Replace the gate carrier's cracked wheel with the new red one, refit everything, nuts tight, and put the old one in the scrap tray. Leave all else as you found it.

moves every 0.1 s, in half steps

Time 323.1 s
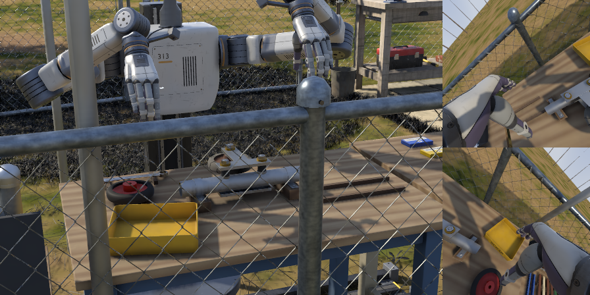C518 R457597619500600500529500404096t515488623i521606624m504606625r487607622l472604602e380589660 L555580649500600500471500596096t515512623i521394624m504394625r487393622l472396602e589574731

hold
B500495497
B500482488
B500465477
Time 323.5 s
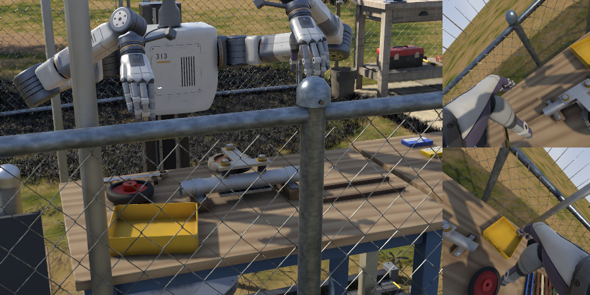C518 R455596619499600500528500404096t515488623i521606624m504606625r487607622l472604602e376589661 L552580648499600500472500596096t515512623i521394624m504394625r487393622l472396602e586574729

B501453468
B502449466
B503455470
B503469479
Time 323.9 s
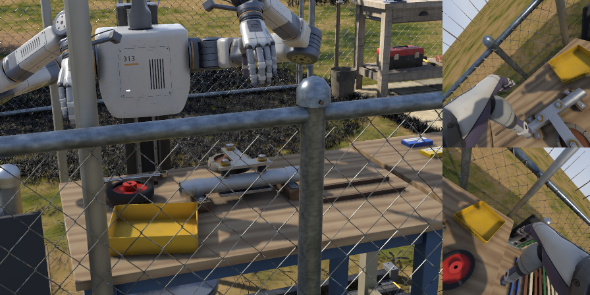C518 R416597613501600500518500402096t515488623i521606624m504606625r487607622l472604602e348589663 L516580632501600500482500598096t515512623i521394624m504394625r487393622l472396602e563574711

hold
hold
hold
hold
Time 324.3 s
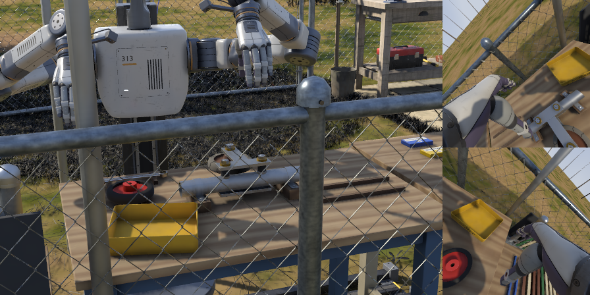C518 R417596613500600500517500402096t515488623i521606624m504606625r487607622l472604602e344589663 L517580631500600500482500598096t515512623i521394624m504394625r487393622l472396602e559574708

hold
hold
hold
hold
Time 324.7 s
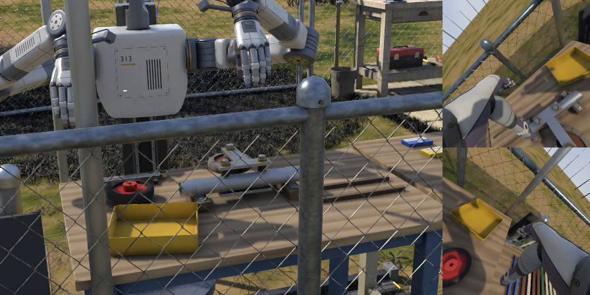C518 R416597613500600500517500402096t515488623i521606624m504606625r487607622l472604602e344589663 L516580631500600500483500598096t515512623i521394624m504394625r487393622l472396602e559574708

hold
hold
hold
Lm500502500
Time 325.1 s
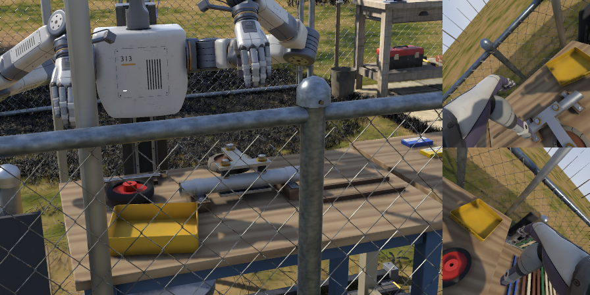C518 R415597613500600500517500402096t515488623i521606624m504606625r487607622l472604602e344589663 L516580631500600500483500598096t515512623i521394624m504394625r487393622l472396602e559574708

Li498500500m500519499r500511501l500502501
Li496500500m500544485r500542494l502524507
Li495500500m501556462r502564467l506554496
Lm502542456r503552448l507562468
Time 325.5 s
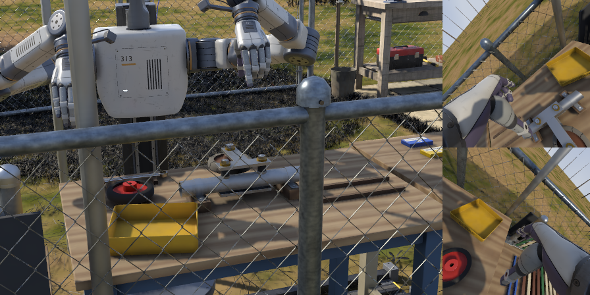C518 R416597613500600500517500402096t515488623i521606624m504606625r487607622l472604602e344589663 L516580631500600500483500598076t515512623i517395624m505447600r488449604l476436606e559574708

Li498500500m502519468r502524453l504539454
Ll502512462
Lm501501493
Lm500500495r500500498
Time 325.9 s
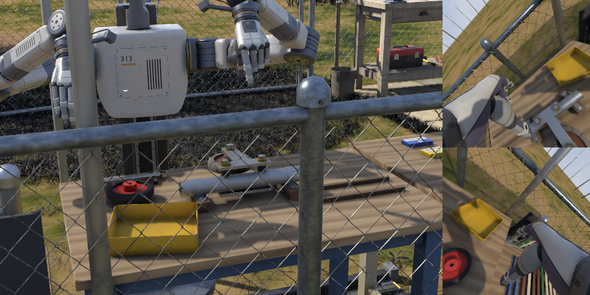C518 R416597613500600500517500402096t515488623i521606624m504606625r487607622l472604602e344589663 L516580631500600500483500598072t515512623i516395624m506457578r490460568l479461562e559574708

Lr500500498l500500498
Ri501500500r500489501l500498501
Ri502500500m501500500r500458494l502476507
Rm502500500r502436467l506446496
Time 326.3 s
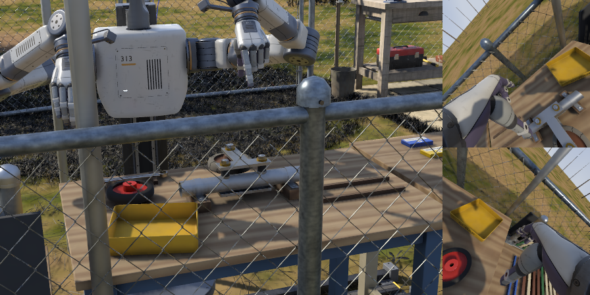C518 R416597613500600500517500402096t515488623i522605624m504606625r487591622l472598605e344589663 L516580631500600500483500598072t515512623i516395624m506456574r490460566l478461560e559574708

Ri502500500m502500500r503448447l507438468
Rr502475456l504461454
Rl502488462
hold
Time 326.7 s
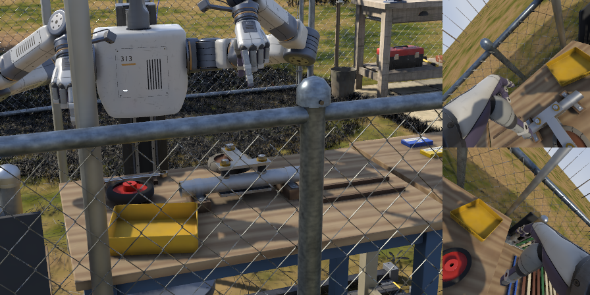C518 R416597613500600500517500402096t515488623i524605624m506606625r490539571l478539563e344589663 L516580631500600500483500598072t515512623i516395624m506456574r490460566l478461560e559574708

Rt500501500i500499500m500499500r500501495l501501494 Lt500499500i500501500
R490512494t500512501i500485501m500488500l500500498 L498506500500514500500t500488501i500511501
R477528487 L496518502500536500500
R465544480t500515501i500487500m500488500 L494532502500558500500t500487499i500515495
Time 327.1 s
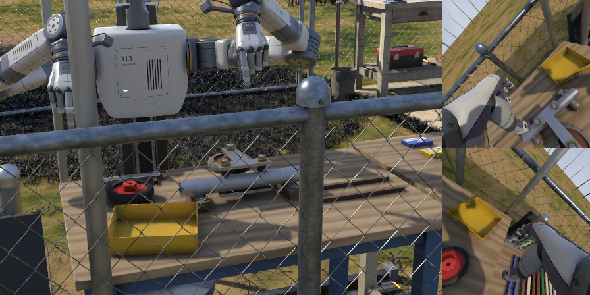C518 R414599612500600500517500402083t515497624i524593626m506597625r490540567l479539560e342591664 L515581631500600500492500600058t515503624i516404625m506456574r490460566l478461560e560576709

R463548478500502500500t500513500i500489500m500488500 L492540502500574500500t500489494i500514488
R469538483t500513500i500488500m500488500 L492542502500584500500t500487486i500515483
R484520491t500511500i500495500m500488500 L492544502500588500500t501488484i501511487
Rt500505500i500495500m500495500 L492544502500588502500t501489488i501510494
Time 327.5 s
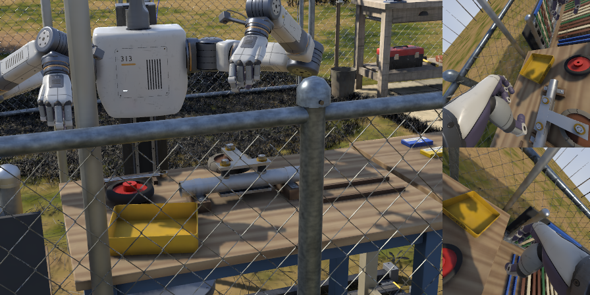C518 R408606609500600500517500401053t515513624i524581625m506582625r490540567l478539560e337594667 L514590632501600500550500587031t516486610i516424608m506456574r490460566l478461560e563584712

Rt500503500m500495500 L490544502500588502500t501487494i501510499
Rt500503500i500496500m500498500r500500499 L490544502500588500500i501510500e485526479
Rt501514498i499492499m500492498r500500497l501500498 L490544502500586500500t501490499i501505500e479518471
Rt500505500i500497500m500497500r500500499l501500500 L490544502500588500500t500499500i500502499
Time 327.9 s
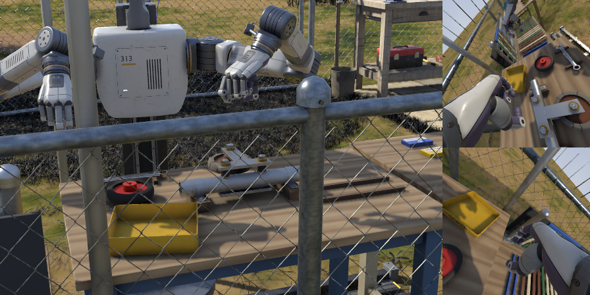C518 R408606609500600500516500401044t515518624i524576625m506578625r490540566l479539559e337594667 L512597632500600500586500552014t517474606i517433608m506457574r490460566l478461560e560589708

Rt500497500i500502500m500501500r500500501 L490546502500588500500t500496498i501508496m500500498r500500498l501500498
Rl500500501 L490544502498590500500t500501500i500501500m500500501r501500500l501500500
L492546502500588500500t501498500i500500501m500500501r500500501
Rt500498500 L490542504500588500500t501494498i501504499m500500499r500499500l500500499e454488452
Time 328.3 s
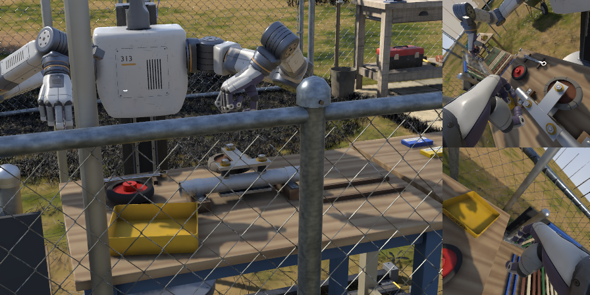C518 R408606609500600500516500401048t515515624i524578625m506579625r490540566l479539560e337594667 L510607633499600500599501489011t517472606i518435607m506457574r490460566l479461560e552592699

L490544504500588498500t500499500i500500501m500499500r500500501l500500501e460466460
Re500502500 L488540503498586498500i500499501l500500501e460450464
L490540500500582500500i499496502m500500501l500500501e454452464
L488536499500580500500t500501501e450444466
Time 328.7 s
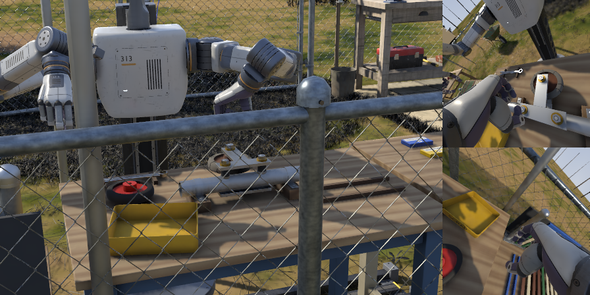C518 R408606609500600500516500401048t515515624i524578625m506579625r490540566l479539560e337594667 L508615634500600500577500437010t517471606i518435608m506456574r490460566l479461560e544585691

L486538499500580500500e444430469
L484536497500580500500e434424469
L484536495500584500500e422426468
L482536493500584500500e418444470
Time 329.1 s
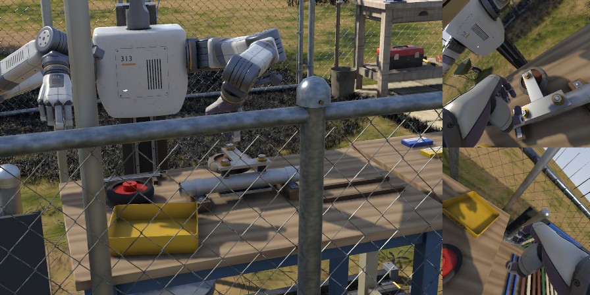C518 R408606609500600500516500401048t515515624i524578625m506579625r490540566l479539560e337594667 L505622633500600500534500406011t517471606i518435608m506456574r490460566l479461560e532572685

L480536491500586500500e423462474
L480534491500582500500e437482477
L482526491500570500500e455492484
L486520493500550500500
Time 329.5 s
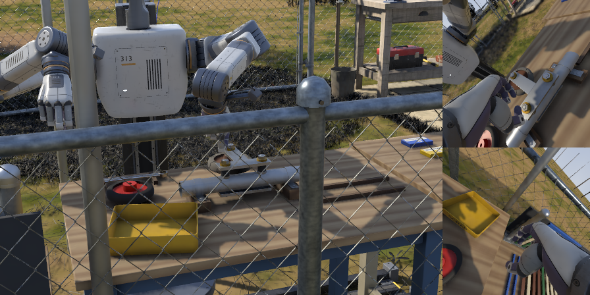C518 R408606609500600500516500401048t515515624i524578625m506579625r490540566l479539560e337594667 L501628631500600500484500401011t517471606i518435608m506456574r490460566l479461560e519566681

L492510496500528500500
hold
hold
L500500500
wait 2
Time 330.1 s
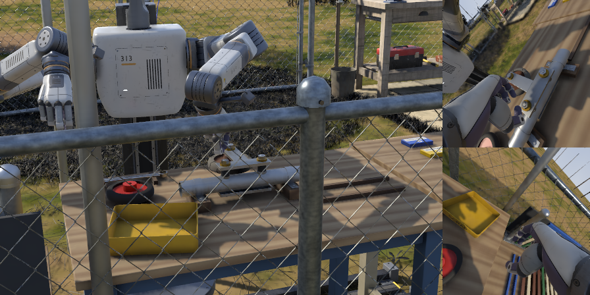C518 R408606609500600500516500401048t515515624i524578625m506579625r490540566l479539560e337594667 L500629631500600500477500403011t517471606i518435608m506456574r490460566l479461560e518567680

L504512494
L506522490
L506532490
L504532494498500500500
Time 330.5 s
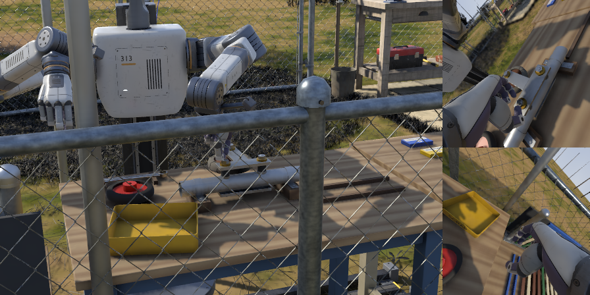C518 R408606609500600500516500401048t515515624i524578625m506579625r490540566l479539560e337594667 L501632629500600501477500403011t517471606i518435608m506456574r490460566l479461560e517569679

L502526500
L500518502
L500516500
L500516500
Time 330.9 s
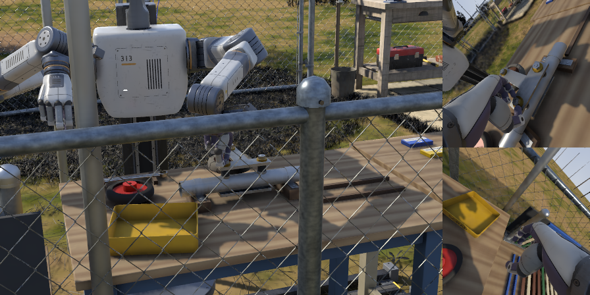C518 R408606609500600500516500401048t515515624i524578625m506579625r490540566l479539560e337594667 L501636629500600500477500403010t517471606i518435608m506456574r490460566l479461560e517571679

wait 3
Lt500501502i500501500
hold
L500500500t501502503
L500496498
